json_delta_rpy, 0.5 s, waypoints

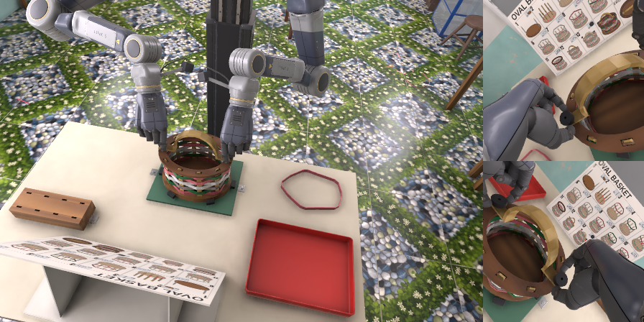R 415 -88 154, -1 1 -100, 94 35 0, 16, tips 15 25 124, 15 68 125, 7 45 63, -10 42 56, -22 42 51. L 418 94 154, 0 0 -100, -100 0 0, 16, tips 15 -25 124, 16 -67 126, 7 -45 62, -10 -43 56, -22 -42 51. Base. Camera 977 170 813, -63 -5 -77, -16 98 7

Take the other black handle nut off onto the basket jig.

{"right": {"position": {"x": 1.2, "y": 0.4, "z": -0.8}, "rotation": {"roll": -0.5, "pitch": -0.2, "yaw": -50.1}, "grip": 0.16, "thumb": {"thumb_x": 0.0, "thumb_y": 0.8, "thumb_z": 0.1}, "index": {"index_x": 0.0, "index_y": -0.7, "index_z": 0.0}, "middle": {"middle_x": -1.1, "middle_y": -1.1, "middle_z": 10.3}, "ring": {"ring_x": 0.2, "ring_y": -1.9, "ring_z": 8.6}, "little": {"little_x": 0.5, "little_y": -2.8, "little_z": 7.0}}, "left": {"position": {"x": 0.3, "y": 2.2, "z": -1.6}, "rotation": {"roll": 0.1, "pitch": 0.0, "yaw": -50.1}, "grip": 0.12, "thumb": {"thumb_x": 0.6, "thumb_y": -2.0, "thumb_z": 0.0}, "index": {"index_x": -0.5, "index_y": 2.0, "index_z": -0.5}, "middle": {"middle_x": -1.0, "middle_y": 1.2, "middle_z": 11.8}, "ring": {"ring_x": 0.1, "ring_y": 1.9, "ring_z": 10.4}, "little": {"little_x": 0.8, "little_y": 2.9, "little_z": 8.6}}, "base": {"forward": 0.0, "left": 0.1, "turn_left": 0.0}}
